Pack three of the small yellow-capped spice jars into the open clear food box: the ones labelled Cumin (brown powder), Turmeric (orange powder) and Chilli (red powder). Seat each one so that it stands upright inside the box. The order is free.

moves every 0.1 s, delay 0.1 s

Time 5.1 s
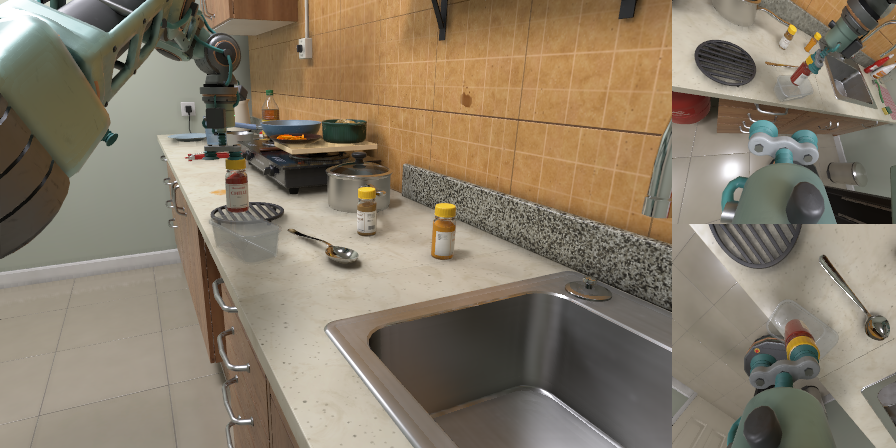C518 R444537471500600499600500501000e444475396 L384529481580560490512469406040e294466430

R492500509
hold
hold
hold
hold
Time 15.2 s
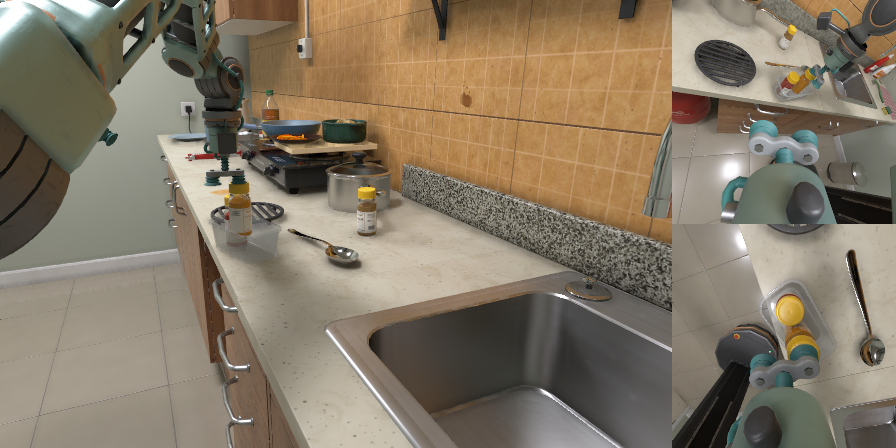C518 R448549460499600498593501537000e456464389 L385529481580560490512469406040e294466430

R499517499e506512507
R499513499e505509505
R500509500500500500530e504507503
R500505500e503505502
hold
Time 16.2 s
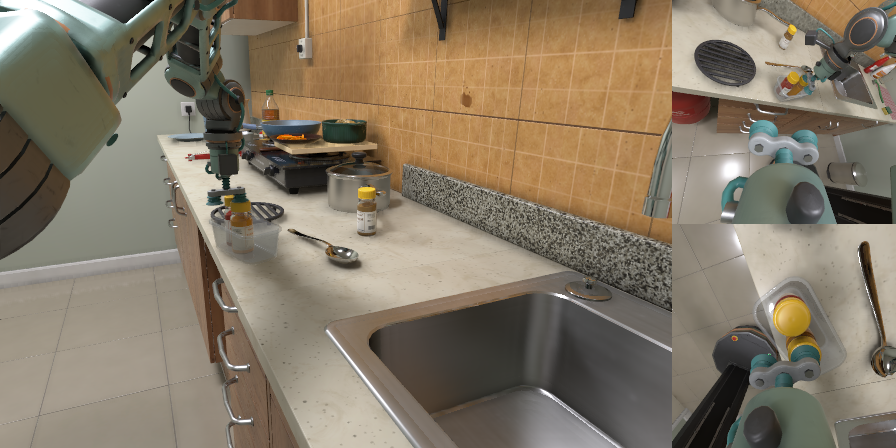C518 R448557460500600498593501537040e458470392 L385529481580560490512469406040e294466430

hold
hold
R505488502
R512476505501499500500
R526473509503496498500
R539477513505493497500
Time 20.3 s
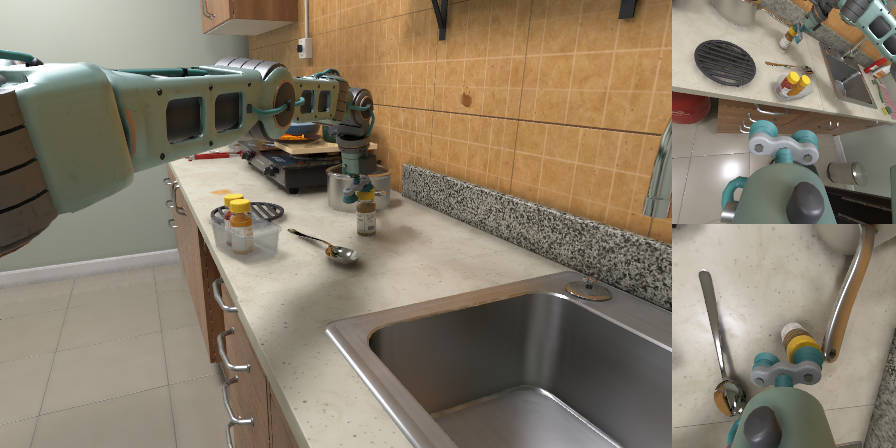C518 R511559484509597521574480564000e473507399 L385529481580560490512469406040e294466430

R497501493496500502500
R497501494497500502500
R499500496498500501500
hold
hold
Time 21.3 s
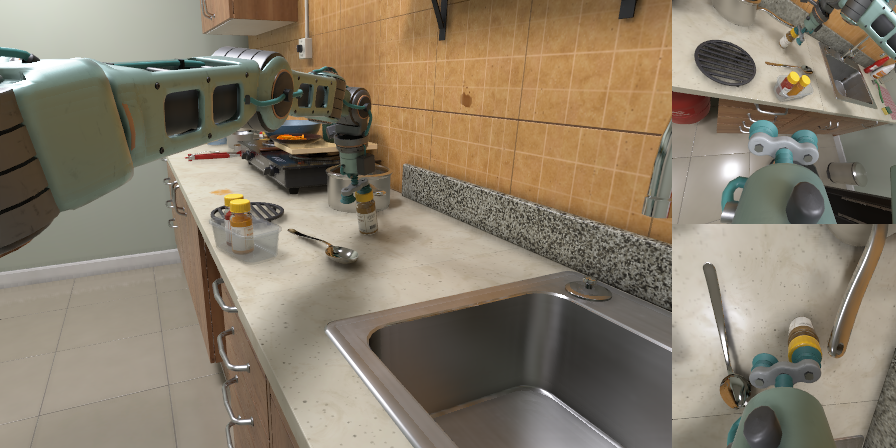C518 R510559482509598517574482565000e472504399 L385529481580560490512469406040e294466430

R491463492495500504500
R485457489494499505500
R477457484493499506500
R469462479493500506500
R463468476493500505500
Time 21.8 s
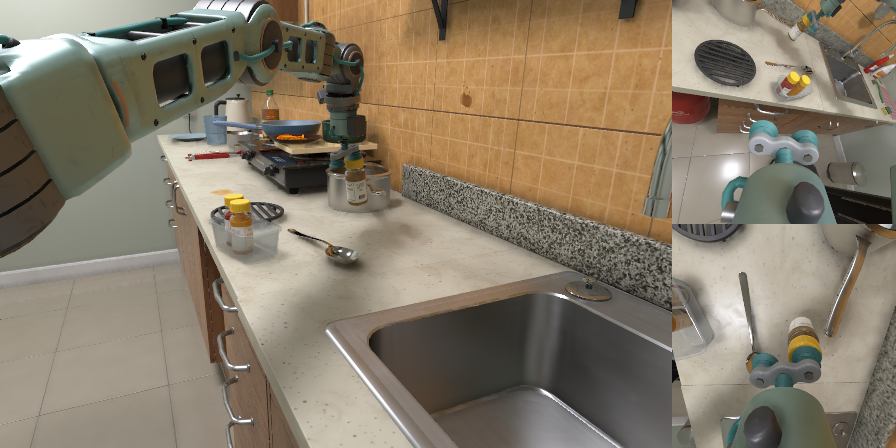C518 R503538478505599511575489566000e469490397 L385529481580560490512469406040e294466430

R460476474492500505500
R457483473492500506500
R456488472492500507500
R457491472492500506500
R456494472492500506500
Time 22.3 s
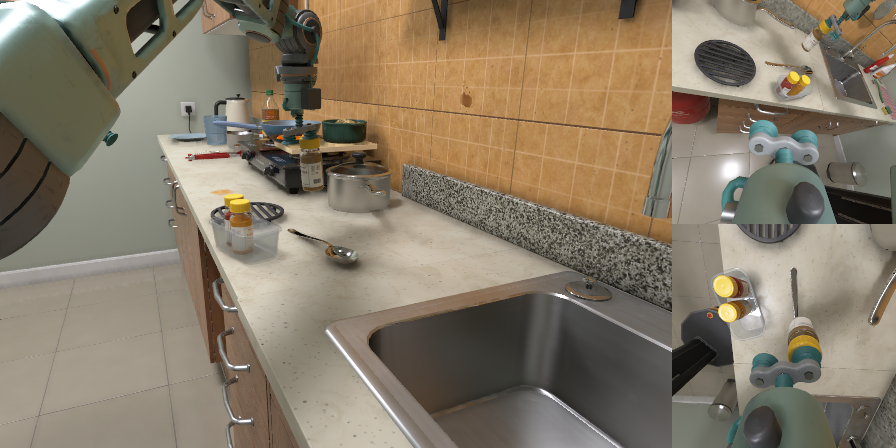C518 R480528464499600501575500566000e462465388 L385529481580560490512469406040e294466430

R458497474492500506500e494480486
R461499476493500506500
R469499480494500505500
R477499486495500504500
R487500492
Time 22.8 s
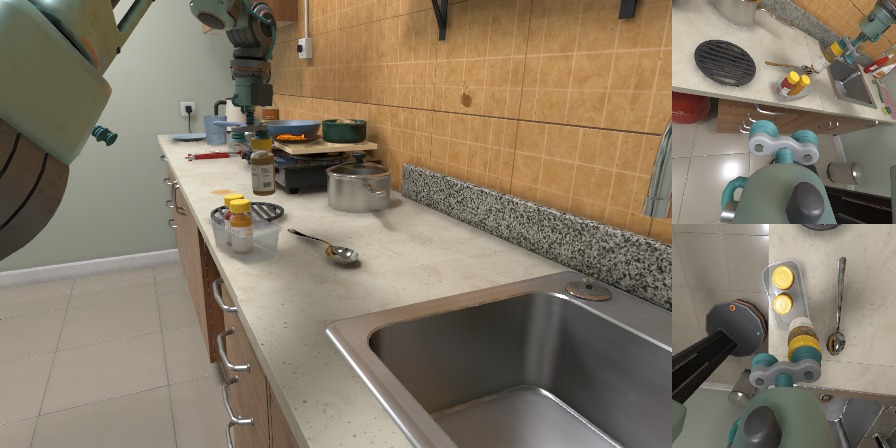C518 R460526452494600493575509566000e459453380 L385529481580560490512469406040e294466430

R496501497497500503500
hold
hold
R500500500498500503500
R500501500497500504500
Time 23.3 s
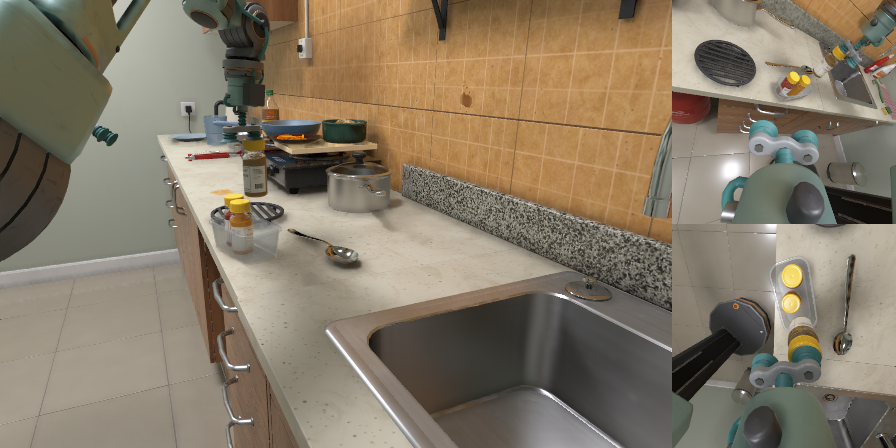C518 R458527451493599492575510566000e459452379 L385529481580560490512469406040e294466430

R502507500
R504515500497500503500
R503524500
R501531500
R500535499
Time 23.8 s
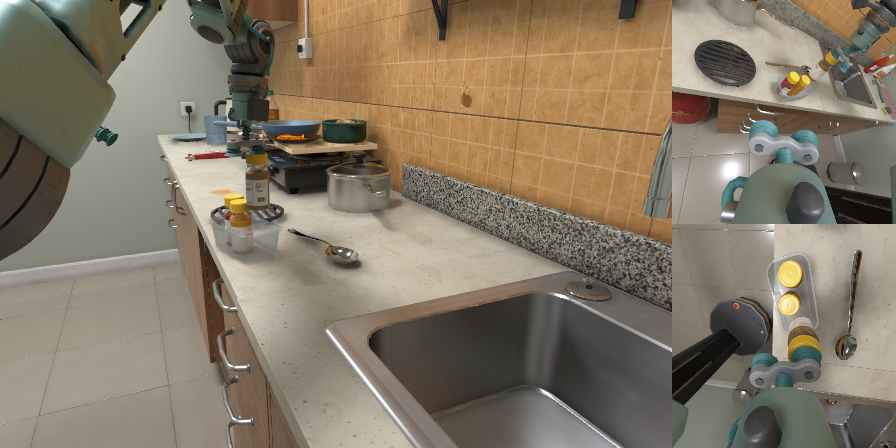C518 R459535451492599490574512566000e461455381 L385529481580560490512469406040e294466430

R500534499
R499531499
R499526500
R500522499
R500518499
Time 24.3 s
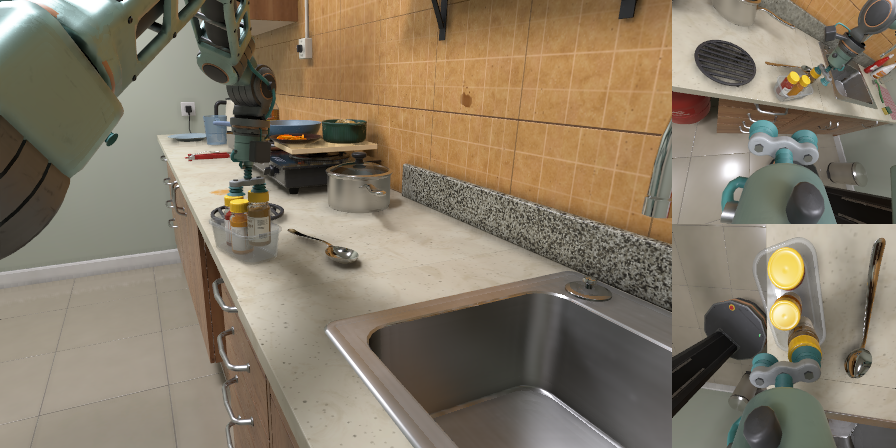C518 R459552451492599490575512566000e465463386 L385529481580560490512469406040e294466430

R500513499
R500509499500500500530
R500505499
hold
hold
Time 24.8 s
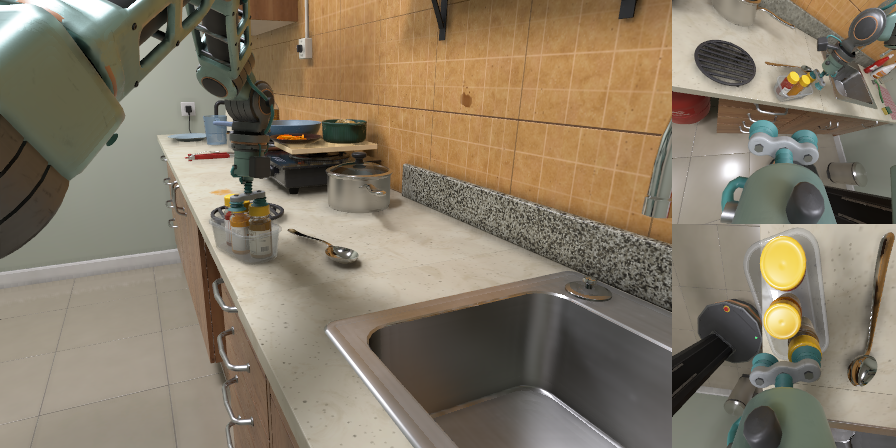C518 R459557451494600492575510566040e466466387 L385529481580560490512469406040e294466430

hold
hold
hold
hold
R500492500501500500500
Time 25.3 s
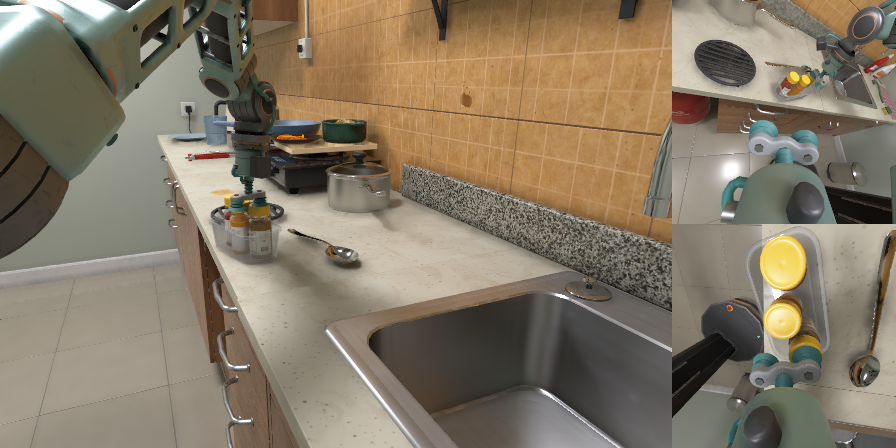C518 R459557451492599490575512566040e466466388 L385529481580560490512469406040e294466430

R500483500504500500500
R500480500509501498500
R500481499514501497500
R500481499517500497500
R500481500518500497500
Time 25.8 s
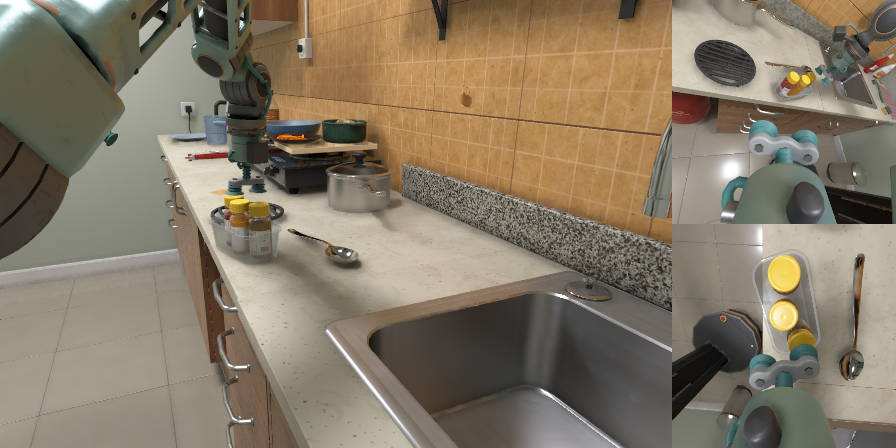C518 R459549451495600506575499566040e469459381 L385529481580560490512469406040e294466430

R500481500518501497500
R500482500517501497500
R500482500517500497500
R500482500518500497500
R500482500518501497500
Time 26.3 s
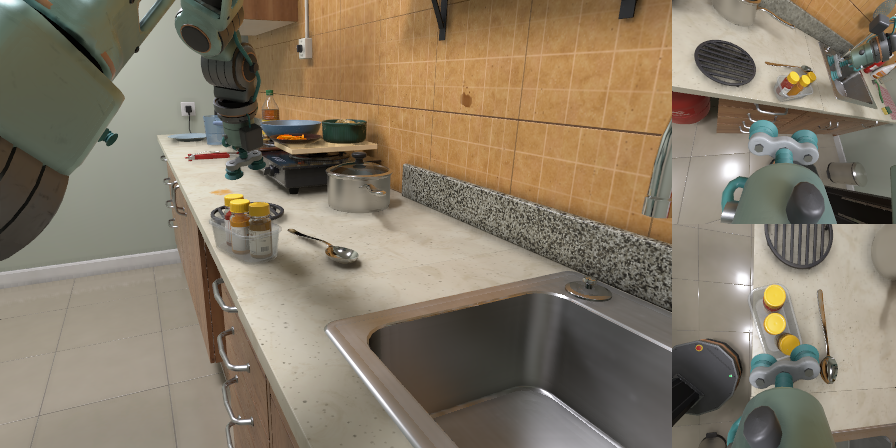C518 R459539451502592539575473561040e475450369 L385529481580560490512469406040e294466430

R500482500517501497500
R500482500517500497500
R500482500517500497500
R500482500517501497500
R500482500517501497500
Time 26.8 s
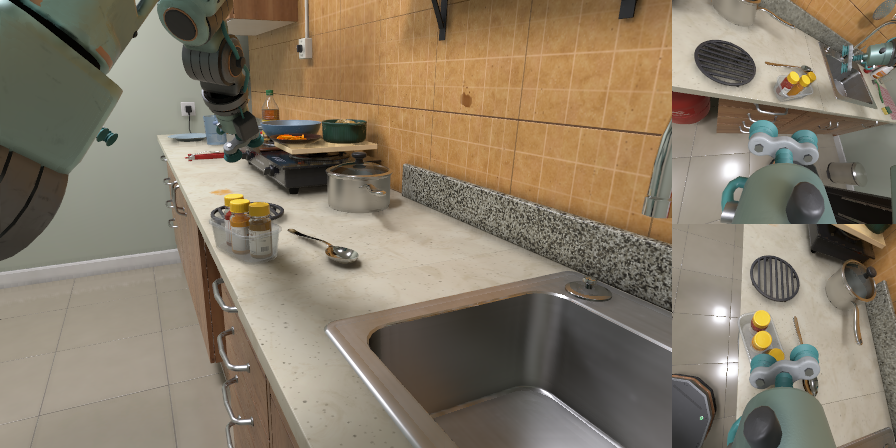C518 R459529451507574566573451547040e479445359 L385529481580560490512469406040e294466430

R500485499515500497500
R500487500513500498500
R500493500508500499500
R500498500
hold
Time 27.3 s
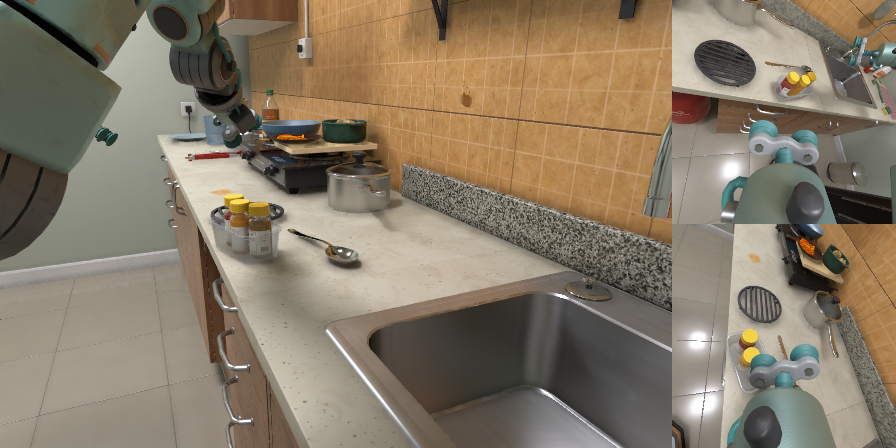C518 R459522451510558581571439535040e480443355 L385529481580560490512469406040e294466430

hold
hold
hold
hold
hold
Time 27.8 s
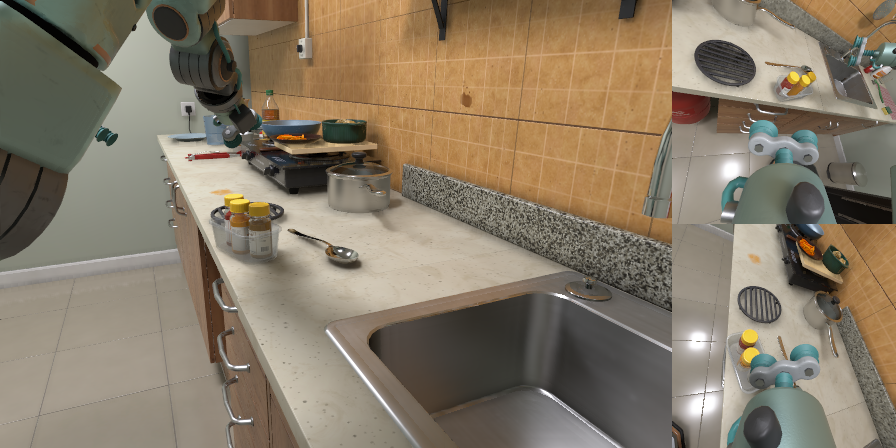C518 R459522451510558581571439535040e480443355 L385529481580560490512469406040e294466430

hold
hold
hold
hold
hold
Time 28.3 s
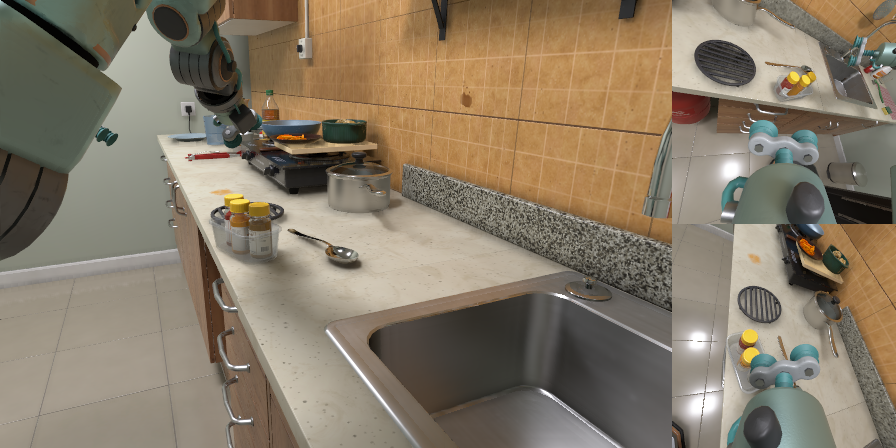C518 R459522451510558581571439535040e480443355 L385529481580560490512469406040e294466430

done
